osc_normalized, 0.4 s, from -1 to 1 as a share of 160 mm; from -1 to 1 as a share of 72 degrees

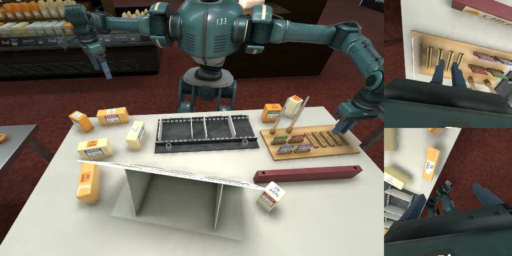R 300 -422 233, 0 1 -100, -56 -83 -1, 110. L 359 553 111, -1 0 -100, 28 -96 0, 18. Base. Camera 894 108 595, -67 -15 -73, -20 98 -2

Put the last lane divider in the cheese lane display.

[0.000, 0.000, 0.000, 0.000, 0.000, 0.000, -1.00, -0.290, 0.416, -0.056, -0.003, 0.000, 0.006, 0.67, 0.000, 0.000, 0.000]
